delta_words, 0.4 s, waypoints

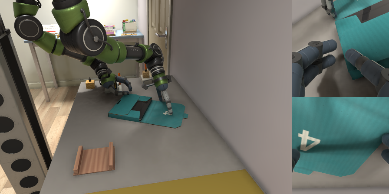R 88 429 737, 25 97 0, -17 4 98, 112, tips 0 -65 146, 12 63 147, -12 64 146. L -99 412 852, 88 35 -32, -46 43 -78, 12, tips 0 15 146, 12 -13 147, -12 -13 147. Base. Camera 453, -1 47 88, 100 1 0

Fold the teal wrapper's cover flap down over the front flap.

R right 4 up 19 away 14 tipnear 1 close 1t500501501i500500500m500500500 L left 2 down 9 near 2 tipaway 1 tipleft 1 open 13t500513503i500500500m500500500 B500500500
